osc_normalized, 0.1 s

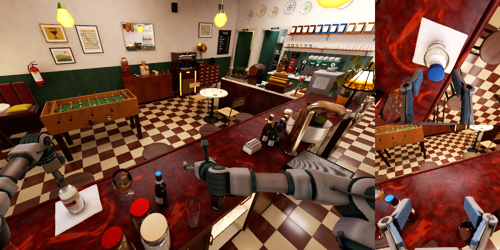R 542 -61 315, 84 20 -50, 22 -97 -1, 96. L 554 557 212, 0 0 -100, 62 78 0, 57. Base. Camera 78 0 776, 86 -4 -51, -4 -100 0

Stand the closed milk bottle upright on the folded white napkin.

[0.000, 0.000, 0.000, 0.000, 0.000, 0.000, -1.00, -0.011, -0.004, 0.097, 0.000, 0.000, 0.000, -0.19, 0.000, 0.000, 0.000]
